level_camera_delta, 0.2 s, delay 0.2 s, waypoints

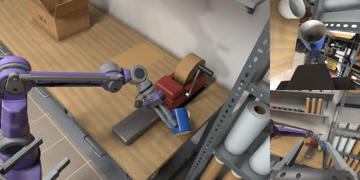R -167 517 271, 56 7 82, 83 -5 -56, 80. L 191 773 545, 63 59 -51, 60 -78 -17, 14. Camera 954, 4 73 68, 100 -6 0

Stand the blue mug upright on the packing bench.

R500500500 L463521469535502507486
